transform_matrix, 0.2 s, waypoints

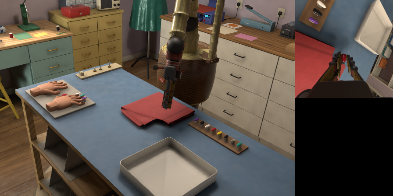R 491 485 930, 33 30 -90, 69 58 44, 16. Camera 1233 1491 1661, -47 -74 -49, -85 52 3
matrix: -0.649 0.687 0.325 0.491 0.760 0.577 0.298 0.485 0.017 0.441 -0.897 0.930; gripper: 0.016

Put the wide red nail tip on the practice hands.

matrix: -0.490 0.799 0.349 0.518 0.870 0.419 0.262 0.433 0.063 0.432 -0.900 0.930; gripper: 0.010
